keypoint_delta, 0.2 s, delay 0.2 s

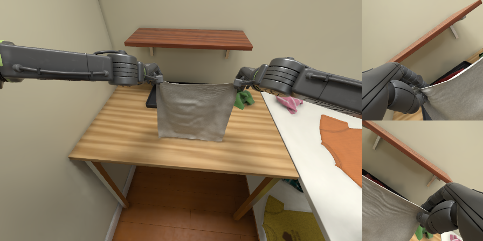R 193 300 463, -13 92 36, 10 -35 93, 0, tips 15 45 100, 15 52 107, 4 40 101, -11 41 102, -24 43 92. L -82 301 491, 20 92 33, -10 36 -93, 0, tips 12 -45 100, 23 -42 104, 3 -48 105, -11 -41 102, -23 -42 92. Base. Head 6 45. Camera 1453, 0 70 71, 100 0 0

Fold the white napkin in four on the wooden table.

R499531526505501495505502496t501515491i501478491m500500500r500500500l500500500 L504530526496503495496504495t503484491i493512494m500508496r500500500l500500500 B500500500 E500501
